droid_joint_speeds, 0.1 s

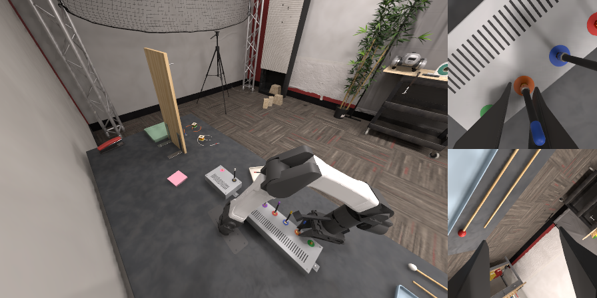R joints -9 -27 125 35 81 30, 363 -298 176, 74 4 -67, 37 81 46, 75. L joints 45 25 91 79 91 0, 256 112 65, -17 20 -96, 70 71 2, 24. Camera -112 70 656, 44 63 -64, 82 -57 0

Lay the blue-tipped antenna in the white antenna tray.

[0.00, 0.00, 0.00, 0.00, 0.00, 0.00, 0.00, 0.49, -0.08, 0.20, -0.12, 0.41, -1.43, 0.68]
